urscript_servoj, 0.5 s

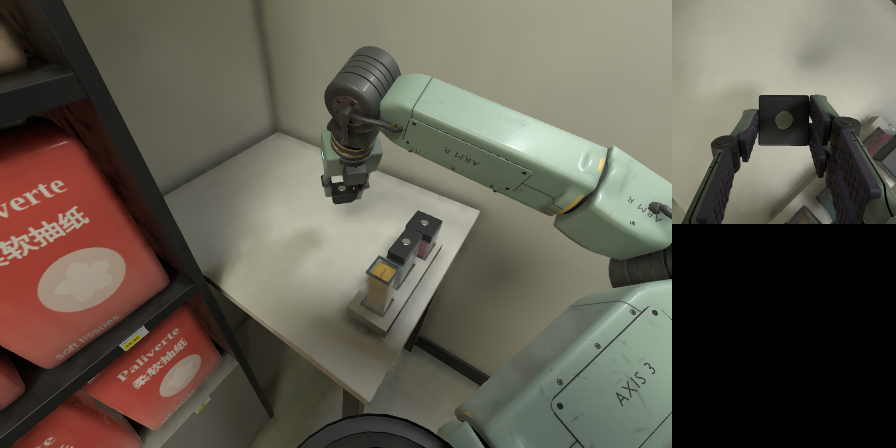R joints 47 103 -68 122 -87 85 50, 677 158 174, 39 21 -90, 48 -88 1, 42. Torso joints 618. Base. Head 18 45. Camera 234 26 531, 68 22 -70, 31 -95 0
servoj([0.8163, 1.7926, -1.1800, 2.1250, -1.5253, 1.4847, 0.8664])
rq_move(165)
set_torso([0.618])
set_base([0.000, 0.000, 0.0000])
set_head([0.3176, 0.7774])

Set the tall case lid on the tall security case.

servoj([1.0623, 1.5941, -1.0009, 2.2680, -1.2583, 1.5390, 0.2151])
rq_move(177)
set_head([0.3185, 0.7761])
